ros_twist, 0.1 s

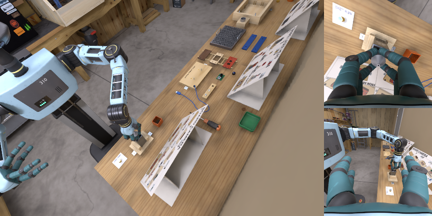R 426 -173 364, -12 99 -7, 99 12 5, 112, tips 19 -66 131, 19 66 131, -19 66 131, -19 -66 131. L 550 149 132, 0 0 -100, -41 91 0, 0, tips 19 9 130, 19 -8 131, -19 -9 131, -19 11 130. Base. Camera 983 73 861, -48 31 -82, 74 65 -18

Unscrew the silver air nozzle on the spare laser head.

right_twist: {linear: {x: 0.000, y: 0.000, z: 0.000}, angular: {x: 0.00, y: 0.00, z: 0.00}}
right_gripper: {position: 0.112}
right_thumb: {thumb_x: 0.000, thumb_y: 0.000, thumb_z: 0.000}
right_index: {index_x: 0.000, index_y: 0.000, index_z: 0.000}
right_middle: {middle_x: 0.000, middle_y: 0.000, middle_z: 0.000}
right_ring: {ring_x: 0.000, ring_y: 0.000, ring_z: 0.000}
left_twist: {linear: {x: 0.000, y: 0.004, z: 0.006}, angular: {x: 0.00, y: -0.04, z: -0.23}}
left_gripper: {position: 0.000}
left_thumb: {thumb_x: -0.001, thumb_y: 0.064, thumb_z: 0.019}
left_index: {index_x: 0.000, index_y: -0.090, index_z: 0.030}
left_middle: {middle_x: 0.000, middle_y: -0.090, middle_z: 0.030}
left_ring: {ring_x: 0.000, ring_y: 0.075, ring_z: 0.025}
cmd_vel: {linear: {x: 0.000, y: 0.000}, angular: {z: 0.00}}
